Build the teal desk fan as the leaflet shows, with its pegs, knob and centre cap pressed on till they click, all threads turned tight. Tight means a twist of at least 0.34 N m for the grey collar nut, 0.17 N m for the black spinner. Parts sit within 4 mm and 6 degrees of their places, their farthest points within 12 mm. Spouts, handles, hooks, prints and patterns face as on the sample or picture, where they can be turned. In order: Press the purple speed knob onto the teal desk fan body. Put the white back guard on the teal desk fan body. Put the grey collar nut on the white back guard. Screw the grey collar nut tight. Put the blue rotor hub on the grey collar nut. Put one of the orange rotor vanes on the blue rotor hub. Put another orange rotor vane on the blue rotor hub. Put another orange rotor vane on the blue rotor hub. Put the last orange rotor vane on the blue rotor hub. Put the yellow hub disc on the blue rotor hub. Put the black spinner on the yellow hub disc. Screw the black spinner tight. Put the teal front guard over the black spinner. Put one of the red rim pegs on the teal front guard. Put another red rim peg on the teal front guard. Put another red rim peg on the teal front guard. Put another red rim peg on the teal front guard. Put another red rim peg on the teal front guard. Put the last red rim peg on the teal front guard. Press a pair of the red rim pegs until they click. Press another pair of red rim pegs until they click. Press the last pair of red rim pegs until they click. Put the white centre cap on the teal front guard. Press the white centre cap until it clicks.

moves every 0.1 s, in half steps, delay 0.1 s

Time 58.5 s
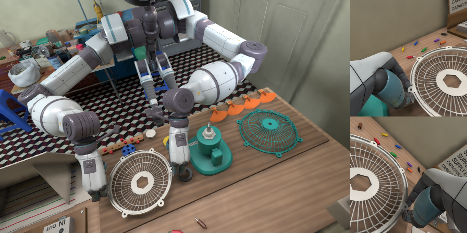C546 R414647308480598495525500403001t521540652i525569654m509553590e326612402 L479648324476597494473499596002t521457653i524423655m509445590e570608432

R502474500m500500496 L498472500t501491497i501510497m500500496
R502470500m500500496 L498470500t502491497i502511497m500500496
R504470500m500500496 L498472500t502489497i502512497m500500496
R504476500 L498476500m500500496
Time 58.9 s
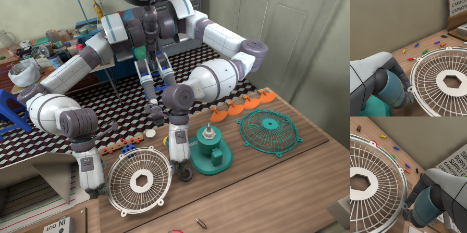C546 R414643308480598495525500403000t521542652i525567654m509554585e326610401 L480643324476597494473499596001t521456653i524423655m509445585e570606432

R504486500t503509498m500500496 Lm500500496
R502494500 L496494500
Lt503489497i502512496m500499497
R502498500m500501498
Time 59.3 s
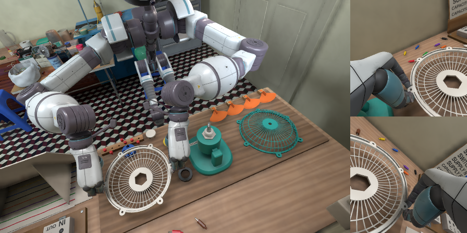C546 R414640308480598495525500403000t521542652i525568654m509554581e327610401 L480640324476597494473499596001t520456653i524424655m509445581e570605432

hold
R506490503 L500492502
R508480503e505488494 L504482502e506486503
R515460506e509482489 L510460505e510474505
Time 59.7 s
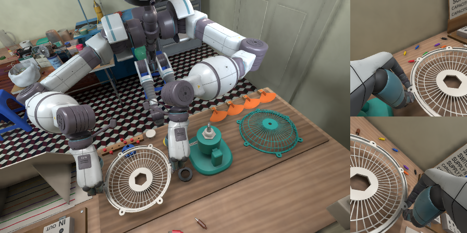C546 R414639308480598495525501403000t521542652i525568654m509555579e327610401 L480640325476597494473499596002t521456653i524424655m509444579e570605432

R521436508 L515438508e511466505
R529418511 L521416510e515458508
R533404512 L525406513e517452510
R535398514 L529398511e517448512
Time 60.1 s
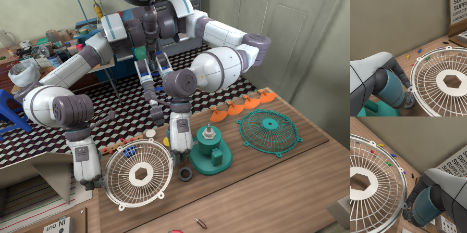C546 R418629309481598495525500403000t521543652i525567654m509555579e329606398 L483629326476597494473499596002t521456653i524424655m509444579e572599433

R535396514 L529396511e515448512
R537396514 L531398513e513450511
R539398514t503509498m500501499 L530398515500502500500e515450514
R546400517 L538402516e520452520
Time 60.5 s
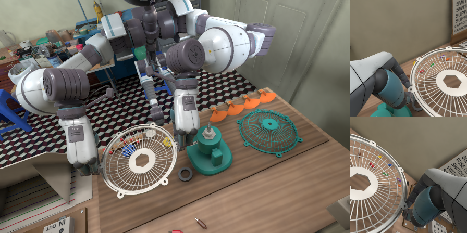C546 R424609312481598495525500403000t521543652i525567654m509555579e336599393 L489609328475597494473499596002t521456653i524424655m509444579e575589435

R558410520500498500500 L550410524500500500500
R574426526498496500500 L563426531500496500500
R587446530498494500500 L576446539498496500500
R597466533498494500500 L588466544498494500500e558494557
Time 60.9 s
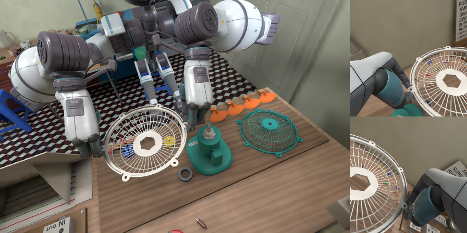C546 R434592315481598495526500404000t521544652i525567654m509556578e346592387 L499592333475597493472500596002t521456653i524424655m509444579e580581440

R603480533498492500500e570482469 L591482546498494500500e563496567
R607492536498492500500e567488473 L593494549498494500500
R607496536498492500500e573490474 L593498551498494500500
R607500536498492500500t504509497i501491497e573494476 L593500551498494500500
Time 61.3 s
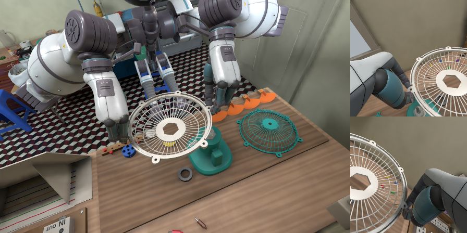C546 R453587321481598492531499405000t521544652i525567654m509556578e359589381 L517587342476597490468502595002t521456653i524424655m509444579e592580453

R607500536498492500500e575492478 L593500549498494500500
R601506533498492498500e570496482 L587508546500494500500
R589516530498494498500e564502485 L578518541500494500500t504489497
R566534521498494498500 L555534530
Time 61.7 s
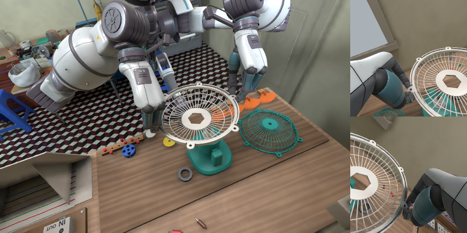C546 R473588328482598490535497406000t522544652i525567654m509556578e374588377 L536588351477596488464503593002t521456653i524424655m509444579e603583467

R537556514 L527556515500498498500
R513570506 L506570505
R504574500 L496574498
R504564500 L496564500
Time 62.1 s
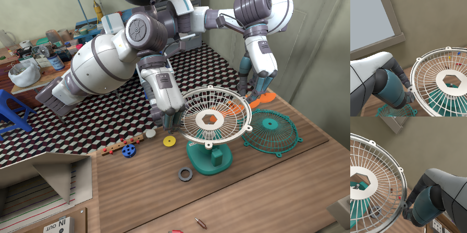C546 R481597331482598489537496407000t522544652i525567654m509556578e378593376 L544597356478597487461504592002t521456653i524424655m509444579e608588475

R506548503e490520503 L498550500
R504528504500500500500 L496530502
R502512504
hold
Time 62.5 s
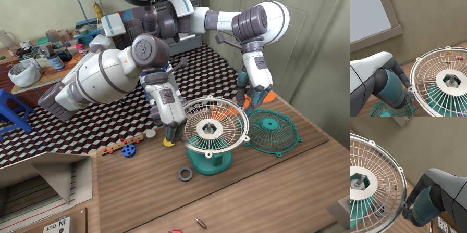C546 R481607330482598489537496407000t522544652i525567654m509556578e376598376 L544607356478597487461503592002t521456653i524424655m509444579e609593477

L496500498
hold
R506500503 L498502498
R504506502 L498508498500502502500
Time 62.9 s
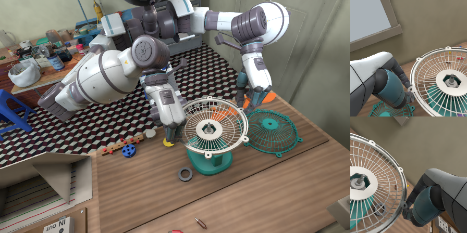C546 R481608330482598489537496407000t522544652i525567654m509556578e375598376 L544608356478597487461503592002t521456653i524424655m509444579e609594477

R504514504502502500500 L498516498
R504524504 L498524498
R506526503 L498528498500502500500e502506504
R504518502 L496520498
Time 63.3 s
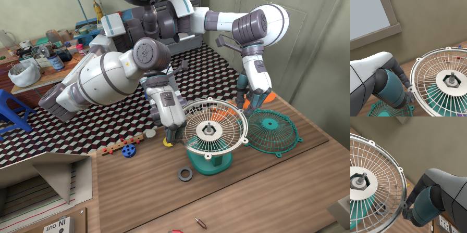C546 R481610331482598490536497407000t522544652i525567654m509556578e375599376 L544610355477597487462503592002t521456653i524424655m509444579e609595477

hold
hold
hold
hold
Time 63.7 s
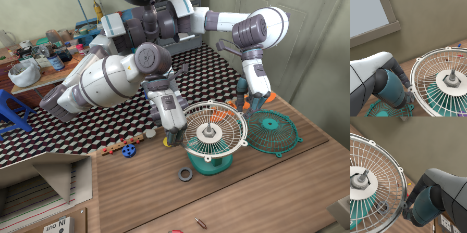C546 R481613331482598490536497407000t522544652i525567654m509556578e375600376 L544613355477597488463503593002t521456653i524424655m509444579e609595478

R504502500 L496504500
R504506500 L494508501
R504510502 L494512501
R504510502 L496512500
